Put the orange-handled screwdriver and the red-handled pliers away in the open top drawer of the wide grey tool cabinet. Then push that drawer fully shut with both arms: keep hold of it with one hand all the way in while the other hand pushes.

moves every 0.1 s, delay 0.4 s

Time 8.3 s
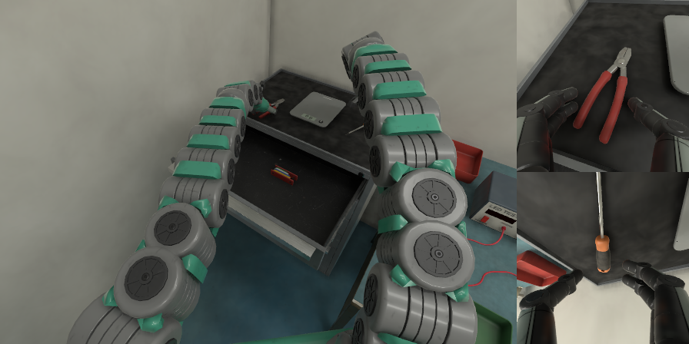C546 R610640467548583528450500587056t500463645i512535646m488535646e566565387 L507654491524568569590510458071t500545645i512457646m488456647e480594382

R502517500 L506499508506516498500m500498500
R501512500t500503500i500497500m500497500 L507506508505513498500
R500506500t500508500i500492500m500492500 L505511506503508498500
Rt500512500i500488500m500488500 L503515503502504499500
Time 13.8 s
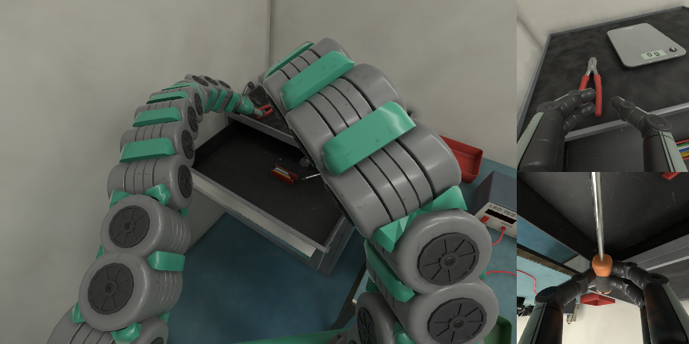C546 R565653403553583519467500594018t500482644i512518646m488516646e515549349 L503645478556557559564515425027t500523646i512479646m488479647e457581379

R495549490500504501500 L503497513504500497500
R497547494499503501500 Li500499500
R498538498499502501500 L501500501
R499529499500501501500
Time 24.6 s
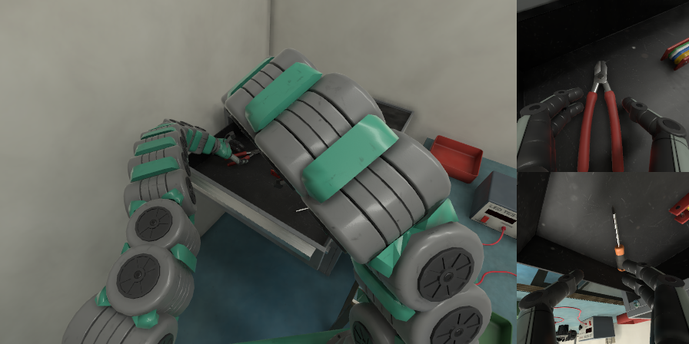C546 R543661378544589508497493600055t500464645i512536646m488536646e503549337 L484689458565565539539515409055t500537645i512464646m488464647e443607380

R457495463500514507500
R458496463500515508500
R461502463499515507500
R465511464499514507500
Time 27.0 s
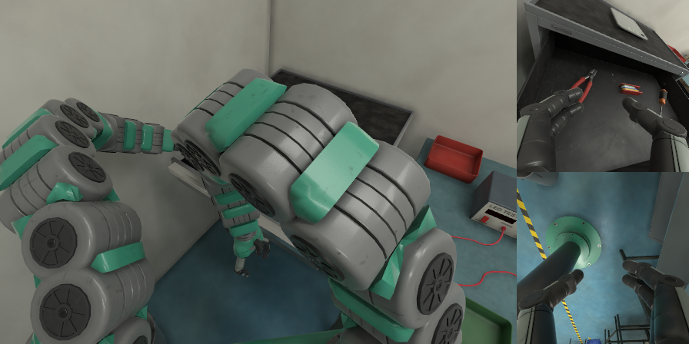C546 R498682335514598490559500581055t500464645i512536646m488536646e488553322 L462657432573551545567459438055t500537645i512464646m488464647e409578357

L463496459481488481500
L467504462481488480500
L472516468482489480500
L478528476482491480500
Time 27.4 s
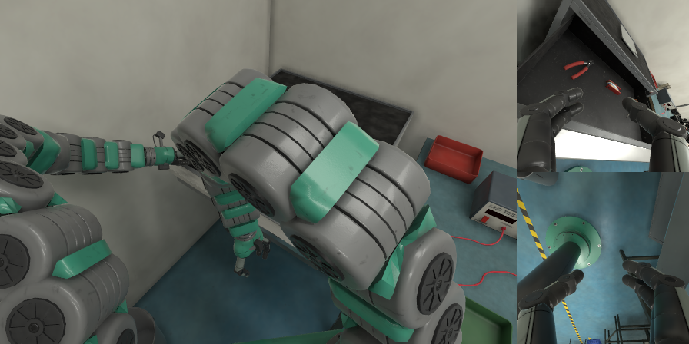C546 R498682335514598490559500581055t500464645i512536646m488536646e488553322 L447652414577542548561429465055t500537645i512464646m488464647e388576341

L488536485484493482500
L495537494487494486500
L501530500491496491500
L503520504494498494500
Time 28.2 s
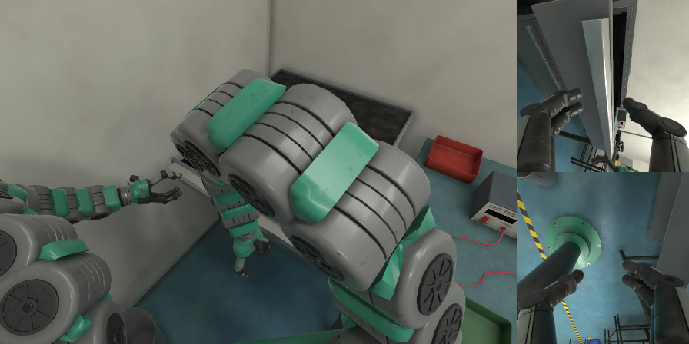C546 R498682335514598490559500581055t500464645i512536646m488536646e487553322 L432668398580528553524404513055t500537645i512464646m488464647e367595327

L502500503
L504500506
L508500510
R500500501 L510500513
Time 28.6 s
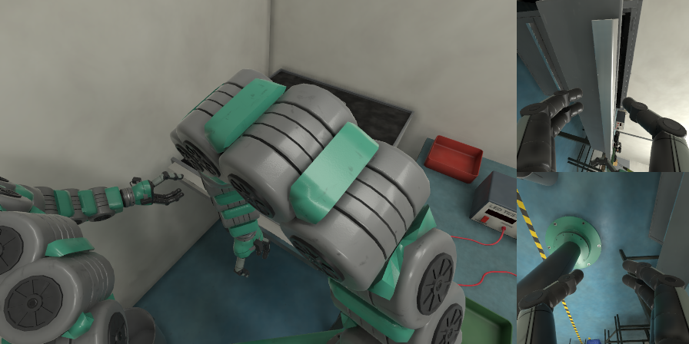C546 R498682335514598490559500581055t500464645i512536646m488536646e487553322 L433670399580527553523404515055t500537645i512464646m488464647e368598329

R501500502 L512500515499499499500
R502500503 L512500515
R503500504 L509500512
R504501506 L506500508t500498500i500503500m500503500
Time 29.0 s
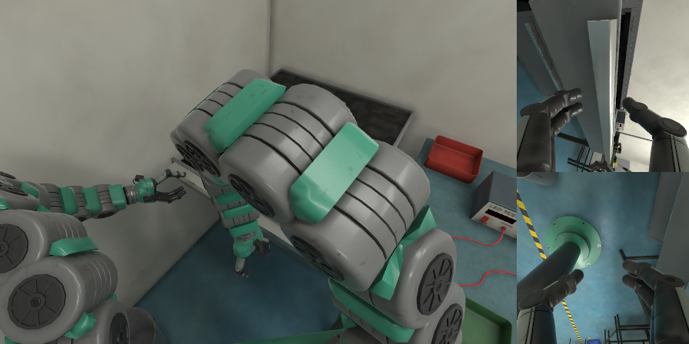C546 R498682335514598490559500581055t500464645i512536646m488536646e487553322 L435670402580528553523404515055t500537645i512464646m488464647e370598331

R505501507 Lt500492500i500508500m500508500
R505500507 L501499501t500488500i500512500m500512500
R504500506 Lt500488500i500512500m500512500
R504500504 Lt500488500i500512500m500512500
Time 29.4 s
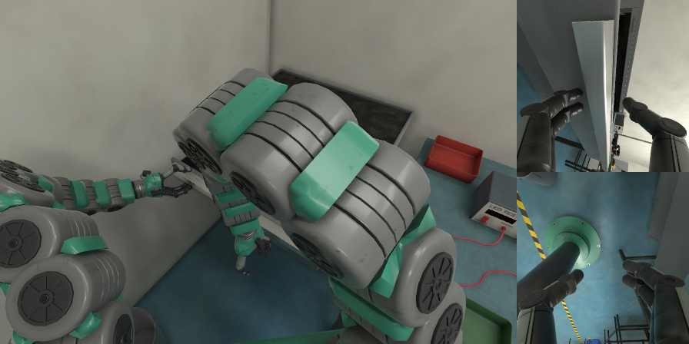C546 R499682337514598490559500581055t500464645i512536646m488536646e488553323 L439670407580527553522404516055t500537645i512464646m488464647e375598336

R504500504 Lt500489500i500511500m500511500
R504500504 Lt500496499i500503499m500504499
R503500504i500502500m500503501 Lt500492496i500505497m500508496
Lt500486493i500510496m500514494
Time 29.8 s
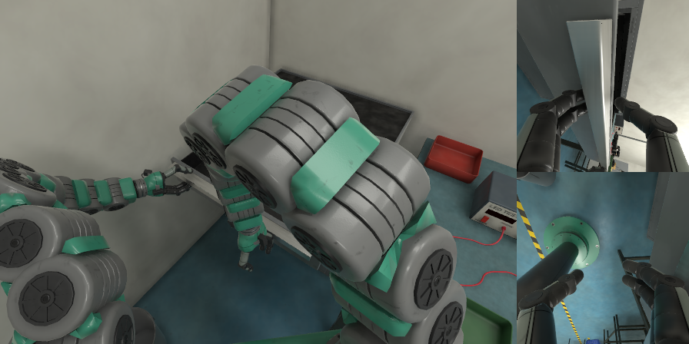C546 R501682339514598490559500581055t500464645i512535647m488535646e490553326 L440670408580527554522404516031t500524645i512476646m488476647e376598337

R502500502499500501500i500503500 Lt500485493i500511496m500516493
Ri500504500m500503500 Lt500484493i500512496m500519493
Ri500505500m500504500 L498500499
hold
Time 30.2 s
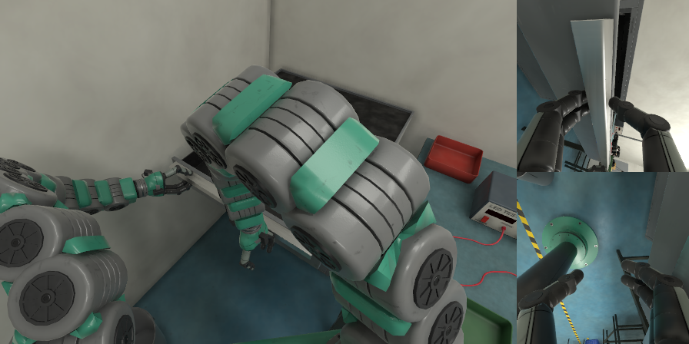C546 R502682340515598490559499581053t500464645i512534647m488534647e490553326 L440670408580527554522404516017t500516644i512483645m488480647e376598337

Ri500506499m500504499 Li500510497
R502501502i500506500m500504499 L499499500
R503500504m500505499 L500499502
R507500509i500506499 L504500507
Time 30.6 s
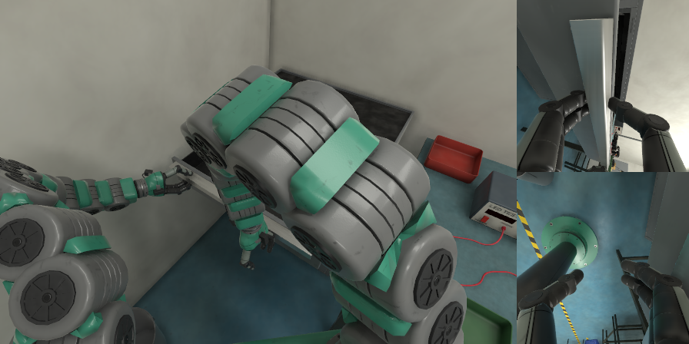C546 R502682340515598491559499581053t500464645i512534647m488535647e490553326 L440670408580527554522404515014t500514643i512486644m488481647e376599337

R511500515i500505499 L508500512
R517500523m500505499 L514500520
R522500530i500506500 L519499527
R526500535 L523500533
R528500538m500506500 L525500535
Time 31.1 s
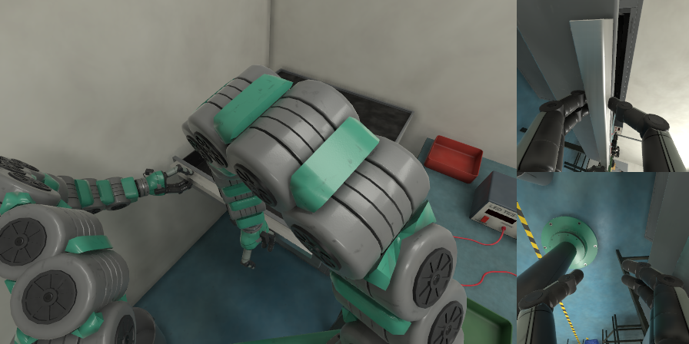C546 R503682342515598491559499581055t500464645i512535647m488535647e491554327 L441670410580526554522404515014t500514643i512486645m488481647e377599338

R529500540 L526500537
R530500541 L526500537
R530500541 L527500537
R530500541 L527500538
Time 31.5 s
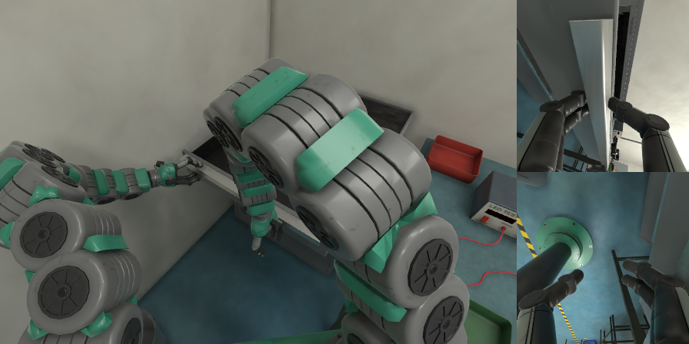C546 R511682352515598491559499581055t500464645i512536647m488535646e497554336 L449670420580527553522404515014t500514643i512486645m488481647e387599348

R530500541m500504500 L527500537
R530500540i500503500 L526500537
R530500541i500502499 L526500537
R530500541m500503499 L526500538
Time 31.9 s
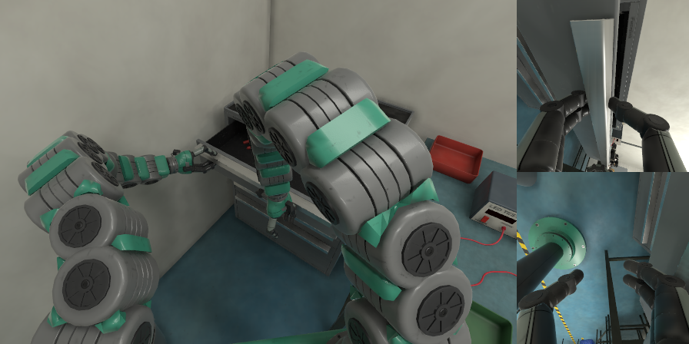C546 R522682368515598490559499581056t500464645i512537647m488537647e507556348 L460670436581526553522404515013t500514643i512487645m488481647e402601360

R529500539m500502499 L525500536
R528500537 L524500534
R525500533 L521500530
R521500528i500503500m500503500 L517500524
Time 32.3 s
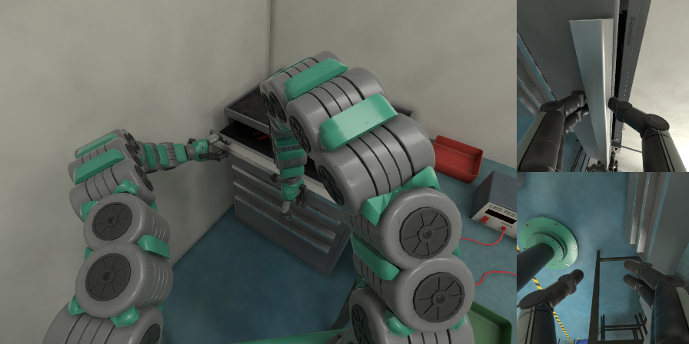C546 R534682384515598490559499581057t500464645i512537647m488537647e518559359 L472670452581527553522404515013t500514643i512486645m488481647e417606371

R515500521 L512500517
R512500516 L508500512
R509500513 L505500509
R507500510i500503500 L504500506
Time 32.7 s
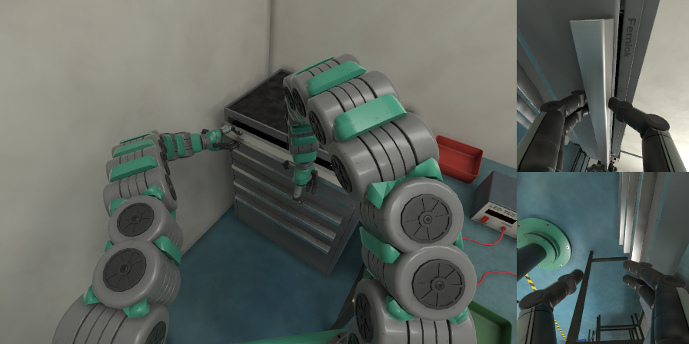C546 R544682398515598490559499581056t500464645i512536646m488536646e529562368 L482670466581527553522404515014t500515643i512487645m488481647e430612380

R505500507m500502500 L502500503
R504500505 L500500501
L499500500
hold
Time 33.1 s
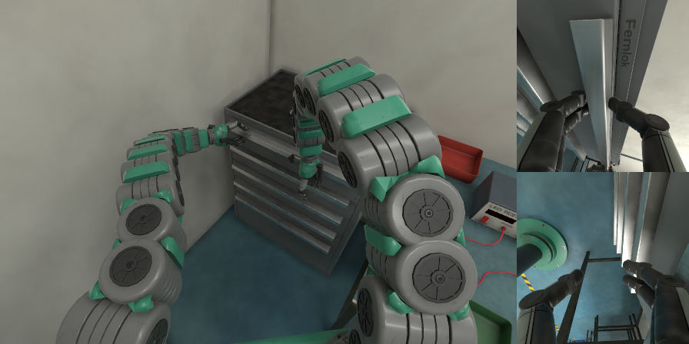C546 R549682404515598490559499581056t500464645i512536646m488536646e534564372 L487670472580526553522404515014t500515643i512487645m488481647e434616383

Ri500503500
hold
hold
R502500503 L499500500
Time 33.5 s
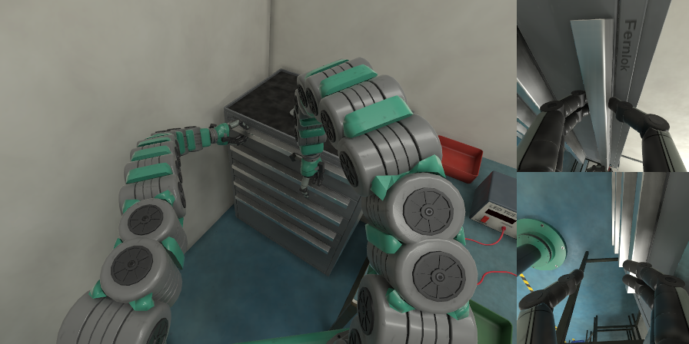C546 R550682406515598491559499581055t500464645i512536646m488536646e535564373 L488670474580526554522404515013t500515643i512487645m488481647e435617383

R503500504 L500500501
Ri500503500
Rm500504500 L499500501499500501500
hold
Lt500486494m500518492
Rm500505500 L500500500500500500500
Ri500505500
Rm500505500
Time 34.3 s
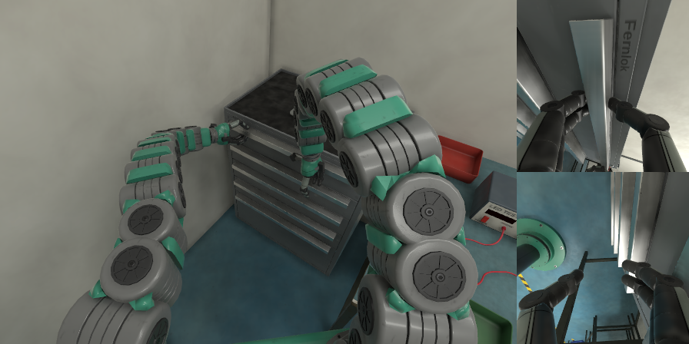C546 R550682406516598491559498581054t500464645i512535647m488535647e535564373 L488670474580527554522404515013t500514643i512487645m488481647e435617384

hold
Lt500488495i500507497m500516494
Ri500505499m500505499 Lt500495498i500503499m500507498
L499500500498500501500t500501500i500499500m500499500
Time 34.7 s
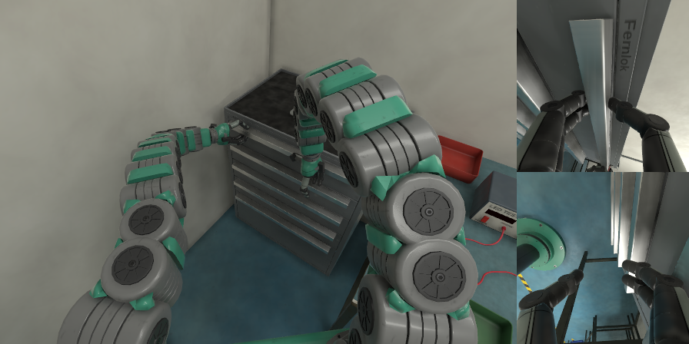C546 R550682406516598491559498581055t500464645i512536647m488535647e535564373 L488670474580526554521403514013t500514643i512487645m488482647e435618383

Lt500501500
L500500501499500501500t500501500i500499500m500499500
Rm500506499 Lt500502500i500498500m500499500
Lt500504500i500495500m500496499
Rm500507500 Lt500513501i500486500m500490499
Rm500507500 Lt500514502i500486501m500490500
Ri500506500 Li500489501
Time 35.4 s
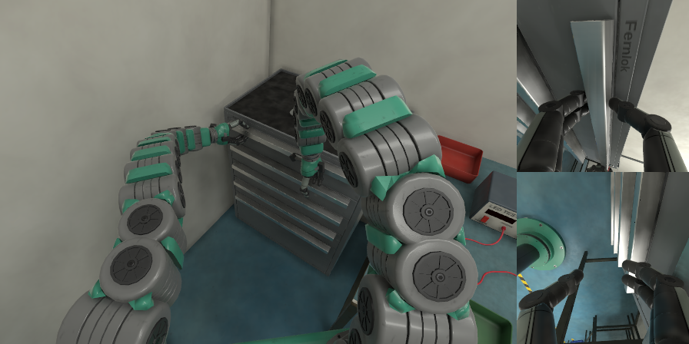C546 R550682406516598491559498581054t500464645i512535647m488535647e535564373 L488670474580527553522404516017t500517643i512485645m488479647e435617384

Ri500506499 Lt500507501
Lt500507502
Lt500508502
R502499504m500506499
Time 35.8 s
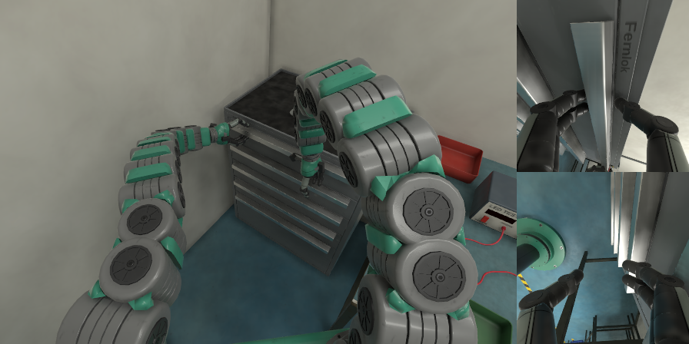C546 R550682406516598491559498581055t500464645i512535647m488536647e535564373 L488670474580527553522404516037t500526644i512474646m488471646e435617384

R502499503 L502500501t500508501
Ri500507500 L502500501t500509501
R502499503i500507500 L501500500t500509501
R500497501 L499500496t500509501
R498495498 L495500492
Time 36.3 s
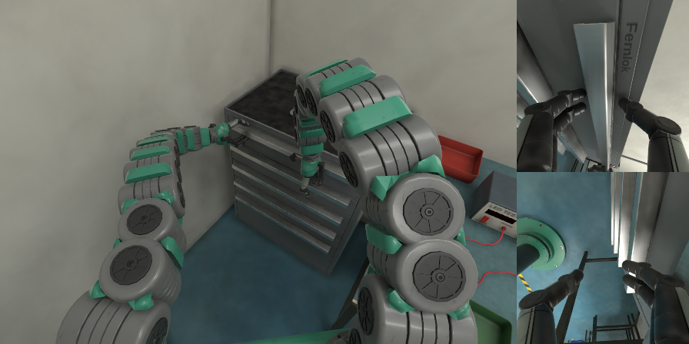C546 R550682406516598491559498581055t500464645i512535646m488536647e535564373 L488670474580527553522404516044t500530645i512469646m488468647e435617384

R493489491 L488499484t500501501
R488485484i500502500m500503500 L482499476t500496500
R485483479i500496500m500497500 L478495469t500494500
R485483479i500495500m500495500 L475492465t500496499
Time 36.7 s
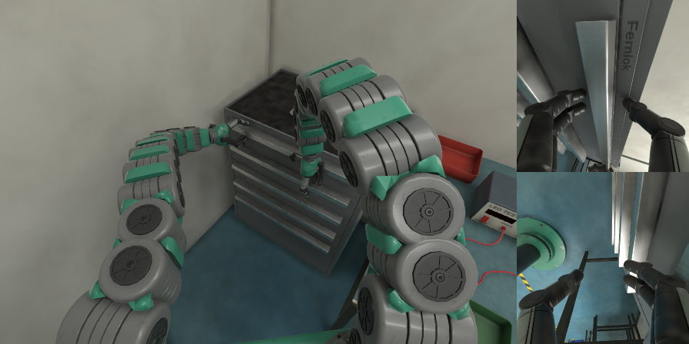C546 R550682406515598491559499581058t500464645i512538647m488538646e535564373 L487671473580527553522404515052t500538646i512469646m488468647e435617383

R487484484 L478490469
R491490489 L483493477
R496496493 L490496487
Ri500499500 L496500494
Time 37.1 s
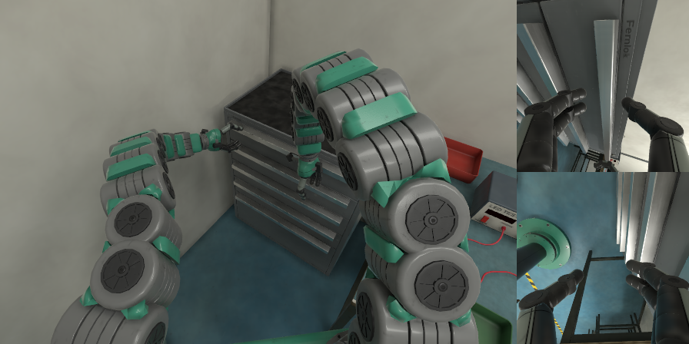C546 R545676399514599490559500581059t500464645i512540646m488540646e531558368 L479669462579527554522404515049t500535646i512469646m488468647e428610378

hold
hold
hold
hold
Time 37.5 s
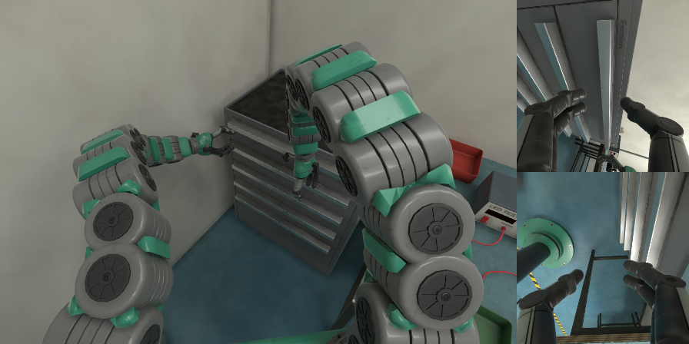C546 R542672395514599490559500581056t500464645i512537646m488537646e528554363 L473667454580527554522404516048t500533645i512469646m488468647e419602372

hold
hold
hold
hold
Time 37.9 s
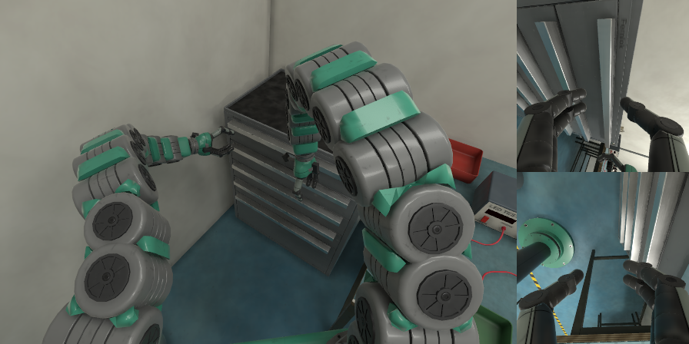C546 R542672395514598490559500581056t500464645i512536646m488537646e528554363 L473667454580528553523404516048t500533645i512469646m488468647e419602372

hold
hold
hold
hold
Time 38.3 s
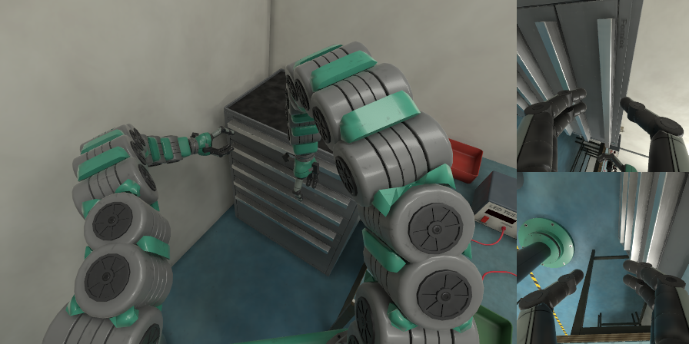C546 R542672395514598490559500581056t500464645i512536646m488537646e528554363 L473667454580528553523404516048t500533645i512469646m488468647e419602372

hold
hold
hold
hold
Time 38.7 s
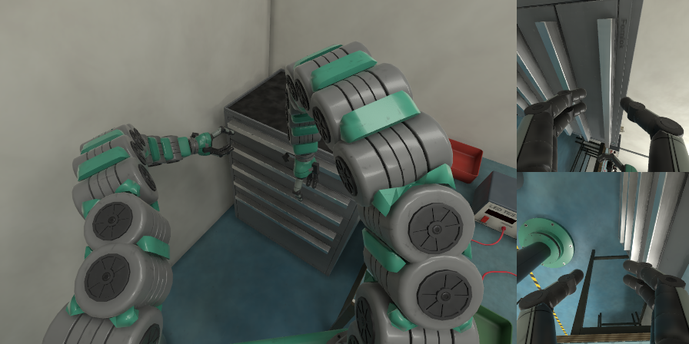C546 R542672395514598490559500581056t500464645i512536646m488537646e528554363 L473667454580528553523404516048t500533645i512469646m488468647e419602372

done
